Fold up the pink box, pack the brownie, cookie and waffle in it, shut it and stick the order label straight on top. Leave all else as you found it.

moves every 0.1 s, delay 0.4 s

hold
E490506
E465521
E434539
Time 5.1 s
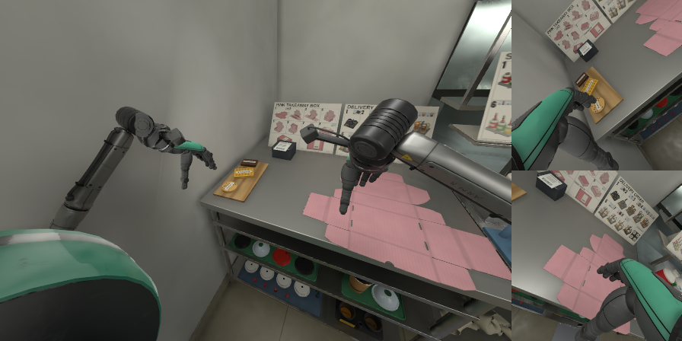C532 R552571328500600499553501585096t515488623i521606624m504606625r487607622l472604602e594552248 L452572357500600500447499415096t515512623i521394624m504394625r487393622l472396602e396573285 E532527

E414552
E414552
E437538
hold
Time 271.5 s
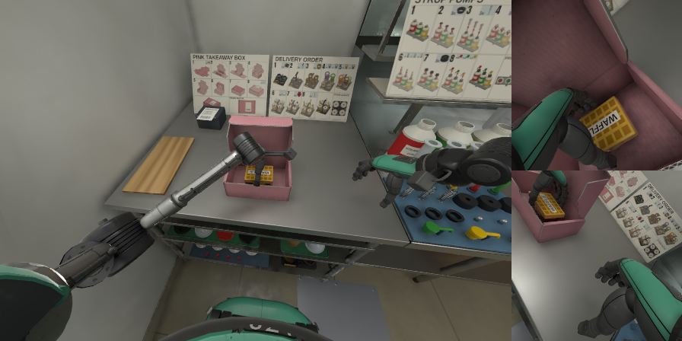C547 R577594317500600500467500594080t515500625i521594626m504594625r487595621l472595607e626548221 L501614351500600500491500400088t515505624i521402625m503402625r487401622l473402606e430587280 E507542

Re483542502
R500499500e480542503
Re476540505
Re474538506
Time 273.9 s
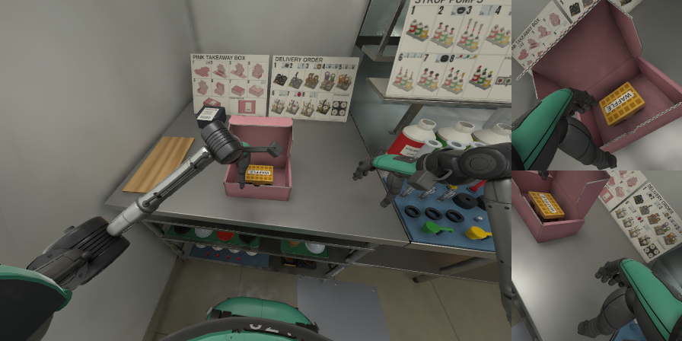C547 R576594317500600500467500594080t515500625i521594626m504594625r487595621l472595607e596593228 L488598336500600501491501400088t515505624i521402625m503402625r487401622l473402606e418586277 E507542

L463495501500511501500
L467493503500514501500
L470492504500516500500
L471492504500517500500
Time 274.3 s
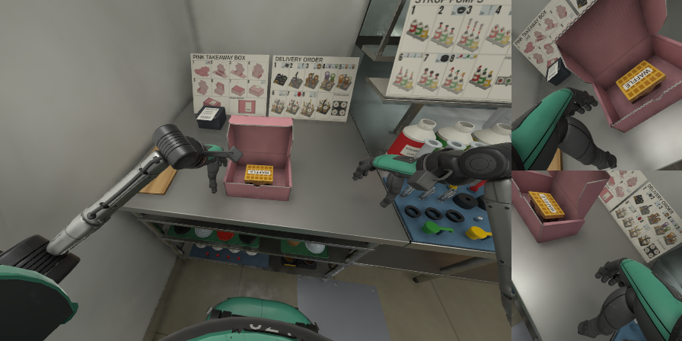C547 R576594317500600499467500594080t515500625i521594626m504594625r487595621l472595607e596593228 L469597332501600500487500401088t515505624i521402625m503402625r487401622l473402606e401582266 E507542

L471492504500518500500
L473492504500516500500
L483495503500510500500
hold
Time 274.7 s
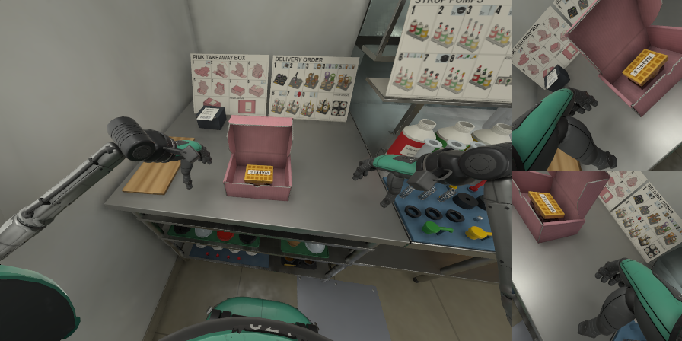C547 R576594317500600499467500594080t515500625i521594626m504594625r487595621l472595607e596593227 L454594334500600500465500406088t515505624i521402625m503402625r487401622l473402606e387572256 E507542

hold
hold
R479494502504502501500t500493500i500506500m500506500r500506500l500505498
R458489504509503502500t500488498i500511499m500512500r500510500l500508496
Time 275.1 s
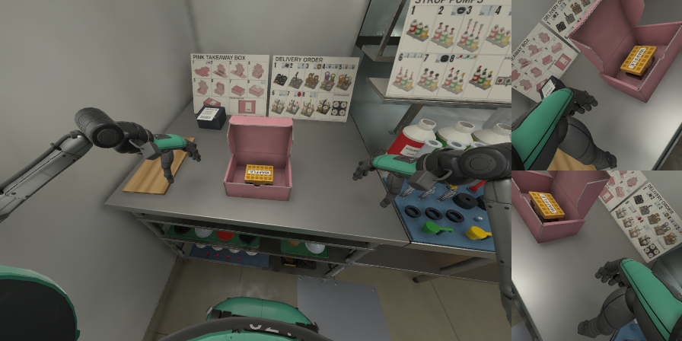C547 R577594317500600499467501594080t515500625i521594626m504594625r487595621l472595607e596593228 L445592335500600500448500415088t515505624i521402625m503402625r487401622l473402606e381564251 E507542

R448487505511504502500t500490498r500507500l500508496
R448488505510504503500i500505499r500506500e479511508
R449488506510503503500r500503500e477511510
R450488506510503503500
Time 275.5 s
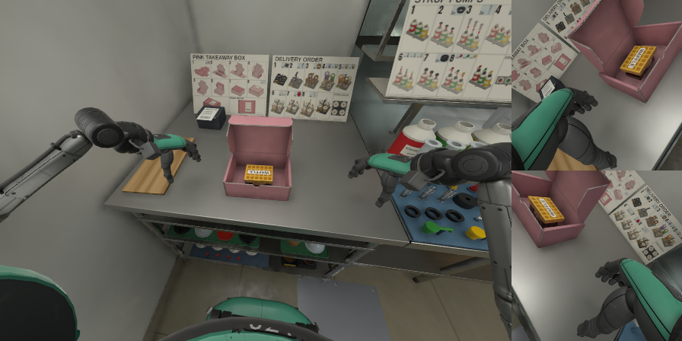C547 R570593318499600503469496595088t515495625i521599626m504598626r487599622l472598606e595594228 L445592335500600500448500414088t515505624i521402625m503402625r487401622l473402606e380564251 E507542

R450487505510504503500 L500499500
R449488505510504503500
R449488505511503503500
R449488505511503503500
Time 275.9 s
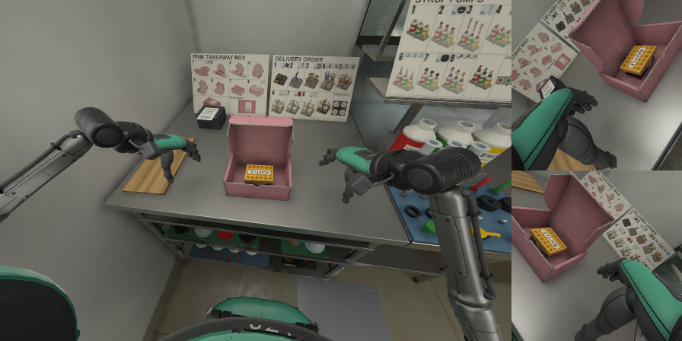C547 R548587321497598519474481595096t515488623i521605625m504606625r487607621l472604602e586598231 L445592335500600500448500414088t515505624i521402625m503402625r487401622l473402606e381564251 E507542

R450488505510503503500
R451487506510503503500e483497522
R456484509511503502500e497490531
R464481513512503502500e501486534
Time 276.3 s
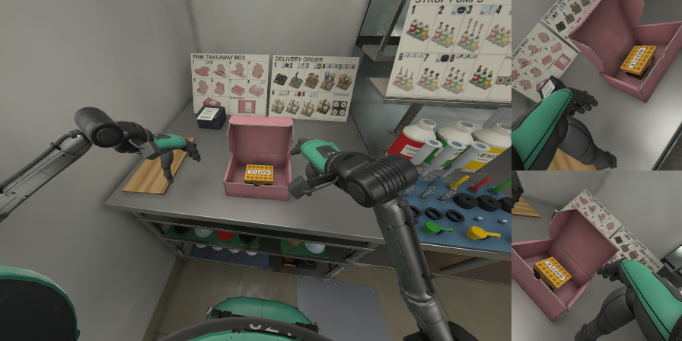C547 R526582324494594534480466592096t515488623i521605625m504606625r487607621l472604602e576601236 L445592335500600500448500414088t515505624i521402625m503402625r487401622l473402606e381564251 E507542

R476474519513501503500e502485531
R487470526514500503500e503487525
R496477533512500503500e506487521
R500488538509500502500e511486519
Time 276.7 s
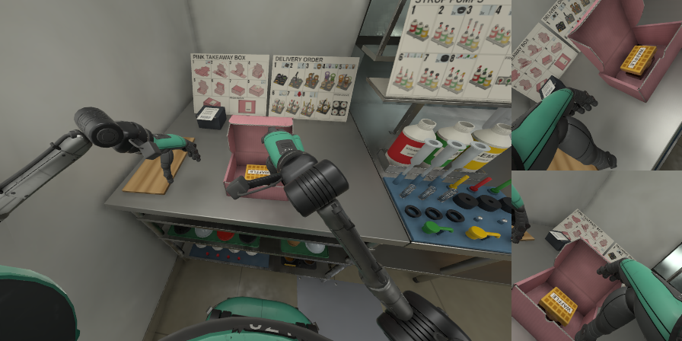C547 R506576328494587549486451586096t515488623i521605625m504606625r487607621l472604602e568600246 L445592335500600500448500414088t515505624i521402625m503402625r487401622l473402606e381564251 E507542

R503502543505499501500e509487516
R504513546e504491511
R505521542501500500500e501496506
R504524534e499498502
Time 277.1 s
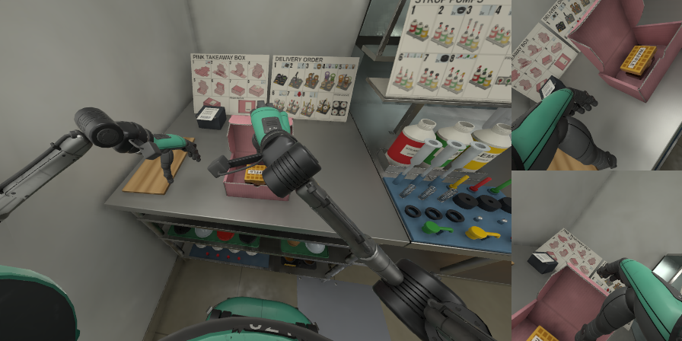C547 R501565341491577564489436576096t515488623i521605625m504606625r487607621l472604602e569594258 L445592335500600500448500414088t515505624i521402625m503402625r487401622l473402606e381564251 E507542

R503528525e499502498
R503528518e499503496
R502520510
hold
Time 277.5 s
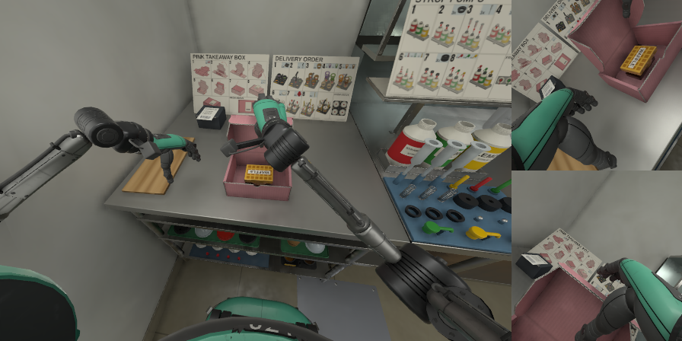C547 R502571359491575566489433574096t515488623i521605625m504606625r487607621l472604602e571589264 L445592335500600500448500414088t515505624i521402625m503402625r487401622l473402606e381564251 E507542

hold
hold
hold
hold
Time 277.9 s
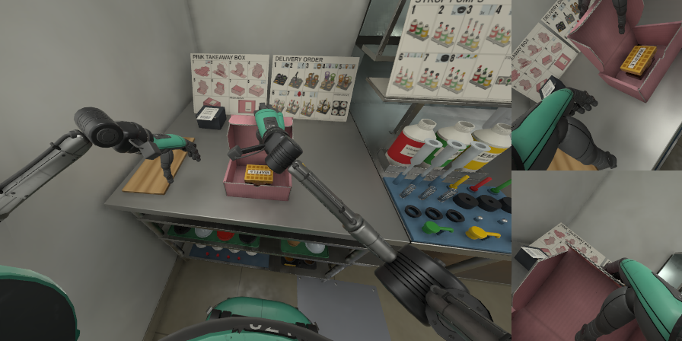C547 R503580366491574566489433573096t515488623i521605625m504606625r487607621l472604602e570590263 L445592335500600500448500414088t515505624i521402625m503402625r487401622l473402606e381564251 E507542

R500500499i500502499
R500498498
R499497497
Ri500503499
Ri500503499
R500500499
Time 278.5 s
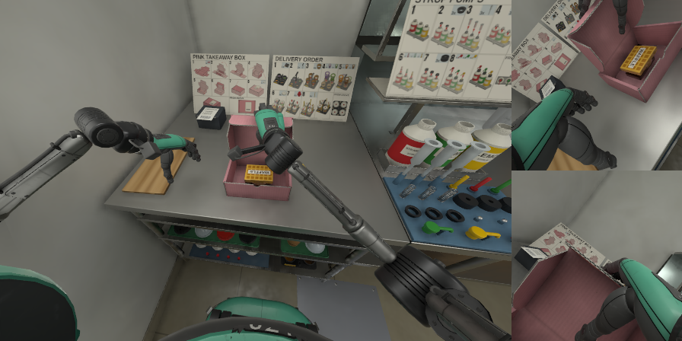C547 R503580365491574566489433573096t515488623i521605625m504606625r487607621l472604602e570590263 L445592335500600500448500414088t515505624i521402625m503402625r487401622l473402606e381564251 E507542

hold
hold
R501503494499500500500
R502507487497500501500
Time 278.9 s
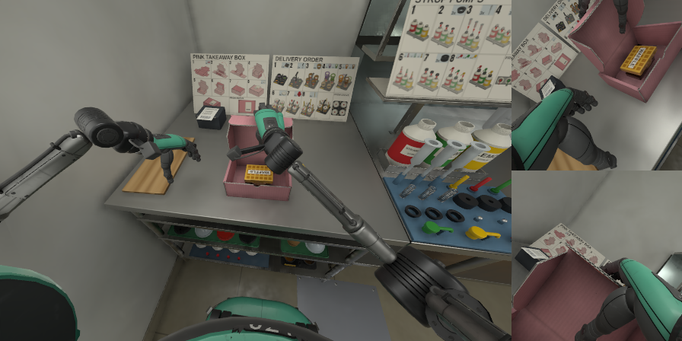C547 R502579365491574566489433574096t515487623i521606624m504606625r487607621l472604602e570590263 L445592335500600500448500414088t515505624i521402625m503402625r487401622l473402606e381564251 E507542

R501507481496500500500i500499500
R500506478495500499500
R499505477494500499500i500496502
R498506476493500499500i500496502
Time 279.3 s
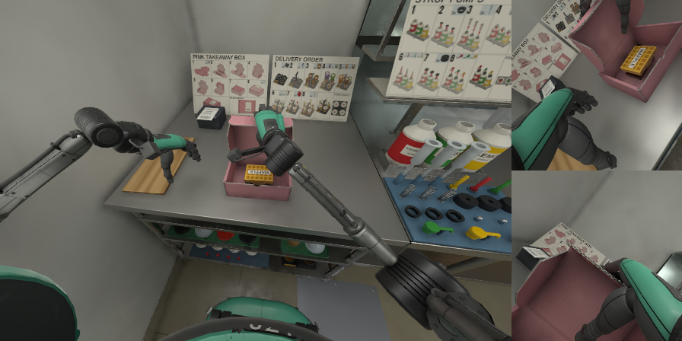C547 R503580363490575565489434574096t515488623i521607624m504606625r487607621l472604602e571591262 L445592335500600500448500414088t515505624i521402625m503402625r487401622l473402606e381564251 E507542

R498506476492500499500
R498508477492500498500i499494502e501502496
R498509478491500498500i499494502e501501498
R499509478490500498500
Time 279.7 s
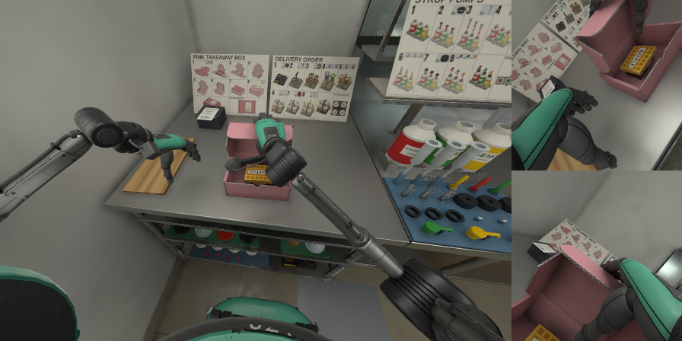C547 R502582353491579560489439579096t515488623i522609623m504606625r487607621l472604602e572593258 L445592335500600500448500414088t515505624i521402625m503402625r487401622l473402606e381564251 E507542

R499509478488500498500
R498508479488500498500
R498509479488500498500i500502499
R498511480488500498500i500503499
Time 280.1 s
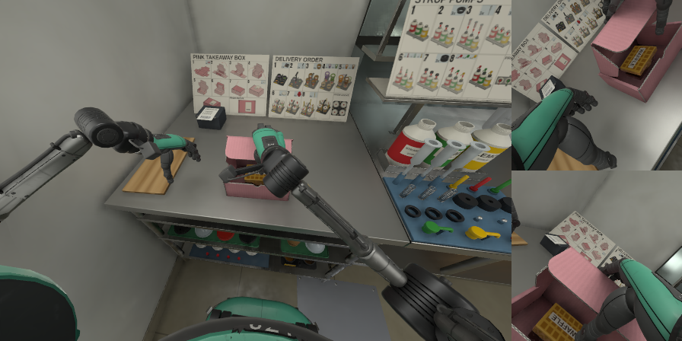C547 R501585343492586551488449585096t515488623i521603625m504606625r487607621l472604602e572594256 L445592335500600500448500414088t515505624i521402625m503402625r487401622l473402606e381564251 E507542

R499509487492500499500i500503499
Ri500503499
hold
Ri501501500
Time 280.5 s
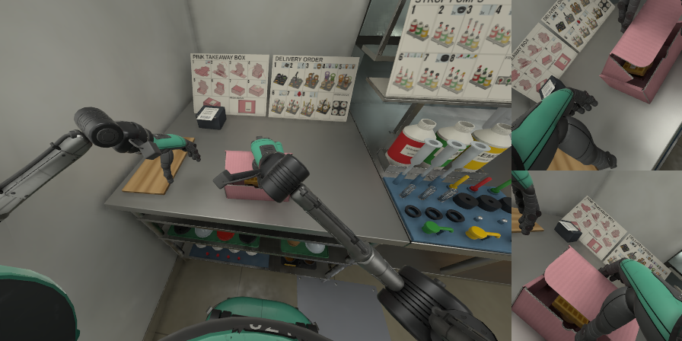C547 R501589333495594535486465593096t515488623i521602625m504606625r487607621l472604602e570595255 L445592335500600500448500414088t515505624i521402625m503402625r487401622l473402606e381564251 E507542

Rt500506501i501500500m500499500r500498500l500499501
R500498500496498499500t500512501m500493500r500492500l500495503
R500495500492495498500t500516501m500488500r500488500l500492504e501490516
R500494501491496498500t500513500m500501500r500488500l500492504e503487520
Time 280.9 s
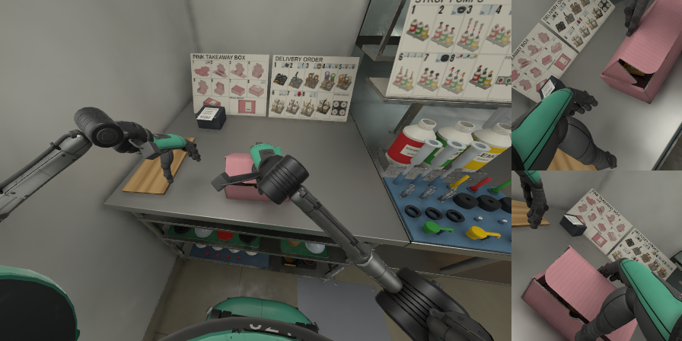C547 R500591331495595531486469594096t515488623i520606624m504606625r487607621l472604602e569596255 L445592335500600500448500414088t515505624i521402625m503402625r487401622l473402606e381564251 E507542

R500495503493499498500t500513500r500488500l500492504e501488517
R500497503495500499500t500514500r500488500l500492503e501490513
R499498503t500504500i500494502m500498500r500504500l500498501
R500499503t500507500i500490502m500493500r500506500l500505498e502495506
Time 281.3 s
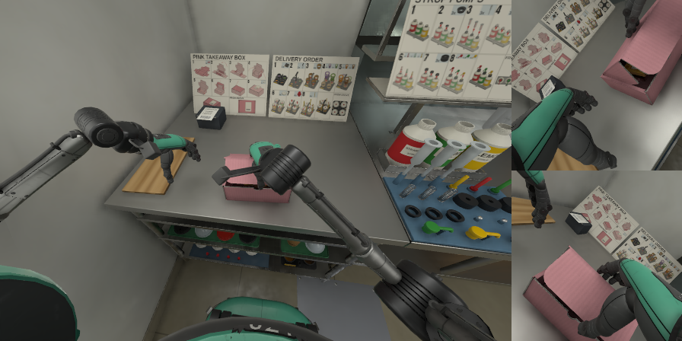C547 R500590331496597523482476595086t515502624i521606624m504599625r487597622l472598606e569594258 L445592335500600500448500414088t515505624i521402625m503402625r487401622l473402606e381564251 E507542

R500499503t500506500i500491502l500505498
R500499503r500499500
R499500503501500500500i499494500m500498500r500499500l500501500
R499500502502500500500t500503499m500498500l500501500
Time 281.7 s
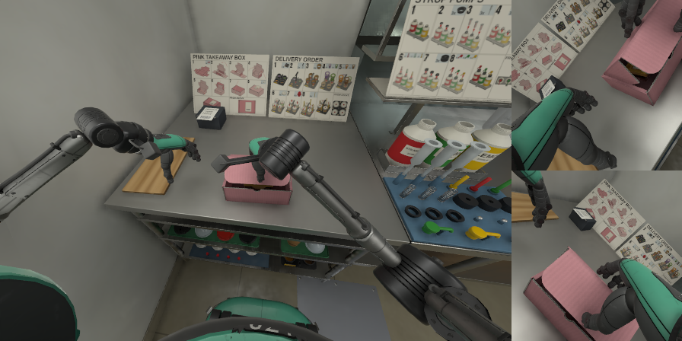C547 R500589332497598518481482597075t515513624i521603625m504604625r487592622l472591609e570590264 L445592335500600500448500414088t515505624i521402625m503402625r487401622l473402606e381564251 E507542

R500501502503500501500t500503499r500499500
R500501502504500501500t500504499i500496500m500498500l500499501
R500502502505500501500m500498500
R499502502505500501500t501504500i500496501m500498500r500499500l500499500
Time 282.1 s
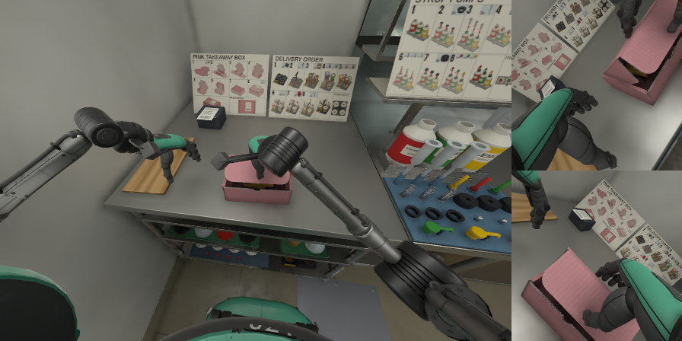C547 R500589333497598518482481596065t515517624i521597626m504598625r487594622l472594607e570589265 L445592335500600500448500414088t515505624i521402625m503402625r487401622l473402606e381564251 E507542

R499502502505500501500t501504500i500496501m500498500l500499501
R500502502505500501500r500499500
R500503502506500501500r500499500
R499503502506500501500t501503500m500499500l500499500
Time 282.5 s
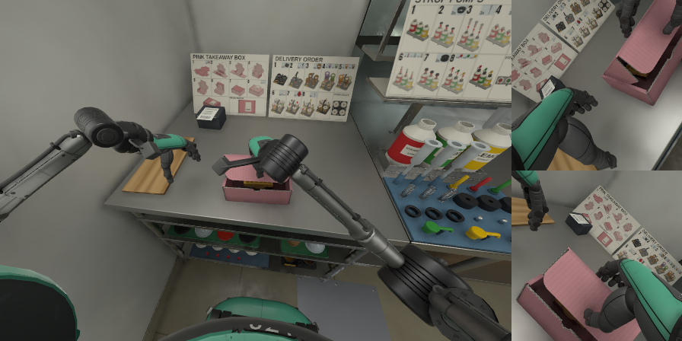C547 R500589334495597525482475595061t515520624i521595625m504596625r487593622l472593608e572590263 L445592335500600500448500414088t515505624i521402625m503402625r487401622l473402606e381564251 E507542

R499502502506500501500r500499500
R499502502506500501500i500498500m500499500r500499500
R499502502506500501500t500503500m500499500
R500501501504500501500i500498500r500499500l499503499
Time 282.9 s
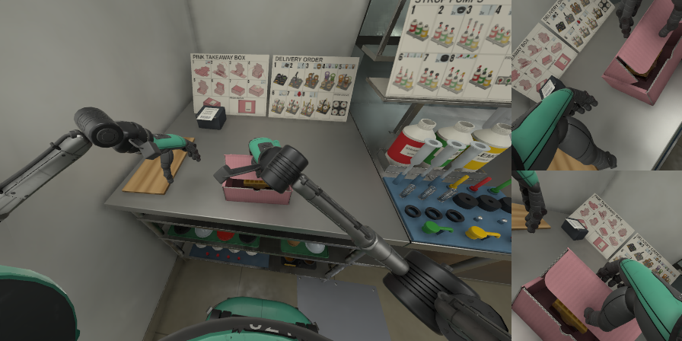C547 R500590335494594533482467593057t515521624i521592626m504594625r487592622l473590609e573591261 L445592335500600500448500414088t515505624i521402625m503402625r487401622l473402606e381564251 E507542

R500501501i500498500m500499500r500499500l499502499
Rm500498500
Rt501502500i500497500r500499500
Rl499502499
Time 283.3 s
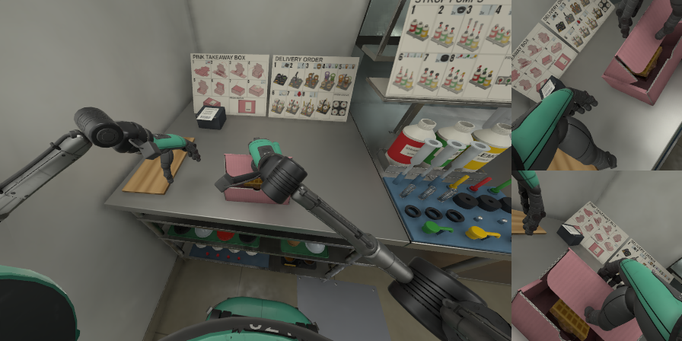C547 R499590336493591540483459590054t515523624i521590626m504593625r487591621l473587610e575592258 L445592335500600500448500414088t515505624i521402625m503402625r487401622l473402606e381564251 E507542

Rt501503500m500499500r500499500
Rt501503499m500499500r500499500
R500504498504500500500i500497500
R500509495508500500500m500499500r500499500l499503499
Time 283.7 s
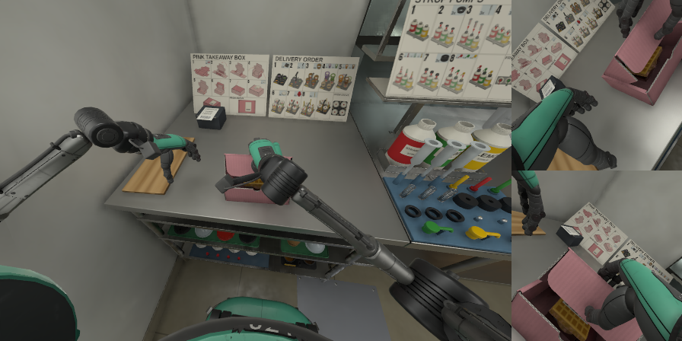C547 R499590336493591541483458589052t515524624i521589626m504591625r488590621l473586610e576592258 L445592335500600500448500414088t515505624i521402625m503402625r487401622l473402606e381564251 E507542

R499512494510500499500
R499513494511500499500r500499500
R499514494511500500500r500499500
R500514494511500500500
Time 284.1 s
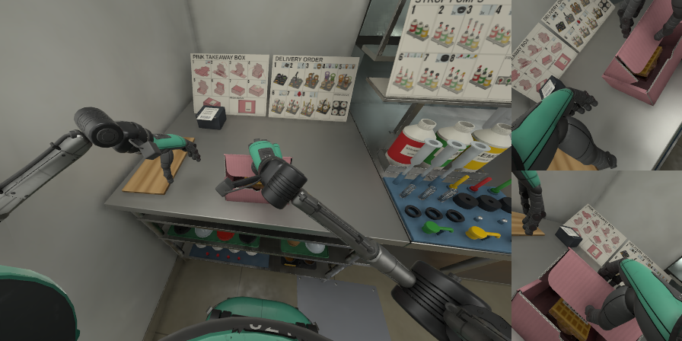C547 R499591336493589544483455588050t515525623i521589626m504591625r488589621l473585610e576593257 L445592335500600500448500414088t515505624i521402625m503402625r487401622l473402606e381564251 E507542

R500514495511500499500r500499500
R500514496510500499500
R499510497507500499500r500499500
hold
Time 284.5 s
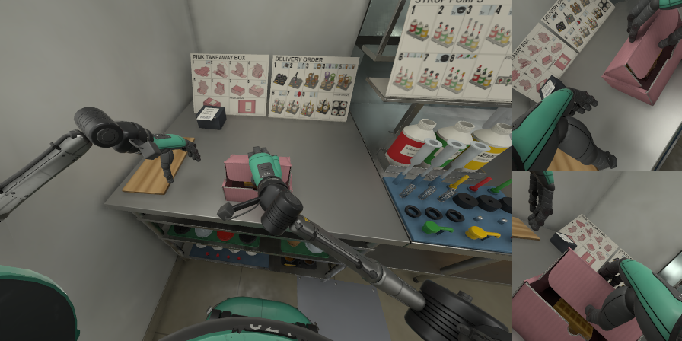C547 R499596334493581558482442579050t515525623i521589626m504590625r488588621l473584611e579596250 L445592335500600500448500414088t515505624i521402625m503402625r487401622l473402606e381564251 E507542

R500502500r500499500
hold
Rr500499500
hold
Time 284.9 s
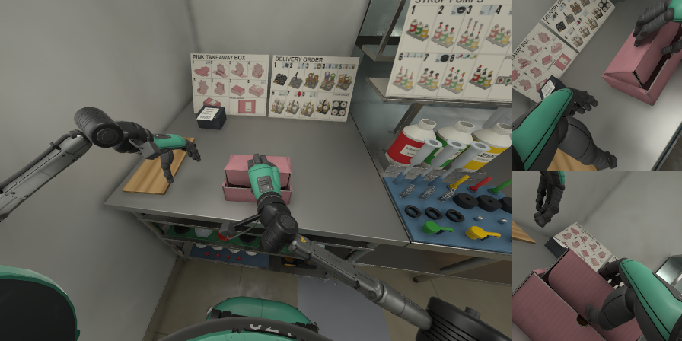C547 R499600333494573568481432571050t515525623i520589626m504590625r488587621l473584611e581597244 L445592335500600500448500414088t515505624i521402625m503402625r487401622l473402606e381564251 E507542

R501499499497500502500t500501500i500499500l500501500
R502498498493499503500t500499500i500501500r500501500e504496505
R503497498490499503500i500501500m500501500r500502500
R504497498490499503500t500498500i500501500m500503500r500503500l500502499
R503497498488500502500t499497500i500501500m500503500r500503500l500503499
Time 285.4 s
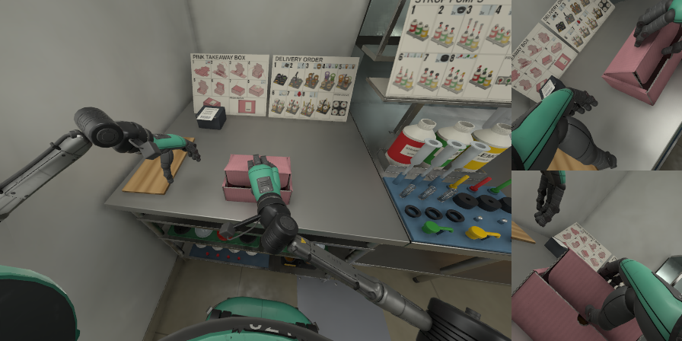C547 R499600332494574567482433572050t515525623i521590626m504590625r488586621l473584611e581597243 L445592335500600500448500414088t515505624i521402625m503402625r487401622l473402606e381564251 E507542

R502496498486500499500t499494500i500503500m500505500r500505500l500505498
R500497497486500497500t499484501i500504500m500505500r500503500l499508498
R499499495487500497500t500484501m500503500r500501500
R499503494489500498500i500502500r500498500
